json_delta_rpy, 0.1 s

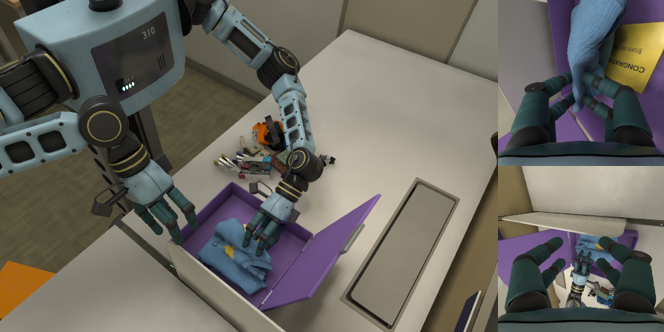R 439 -218 1011, 46 1 -89, -89 0 -46, 49, tips 19 -33 131, 19 33 131, -19 32 131, -19 -33 131. L 515 -79 814, 0 -83 -55, 0 55 -83, 6, tips 18 8 126, 19 -14 130, -19 -12 129, -19 7 127. Base. Camera 745 -386 1563, -40 50 -77, 78 62 0

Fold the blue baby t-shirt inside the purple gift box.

{"right": {"position": {"x": 1.2, "y": 6.8, "z": -1.7}, "rotation": {"roll": -0.7, "pitch": 0.1, "yaw": 0.0}, "grip": 0.31, "thumb": {"thumb_x": 0.0, "thumb_y": 11.2, "thumb_z": 0.0}, "index": {"index_x": 0.0, "index_y": -11.4, "index_z": 0.0}, "middle": {"middle_x": 0.0, "middle_y": -11.4, "middle_z": 0.0}, "ring": {"ring_x": 0.0, "ring_y": 11.4, "ring_z": 0.0}}, "left": {"position": {"x": -0.2, "y": 0.6, "z": -2.9}, "grip": 0.00}}
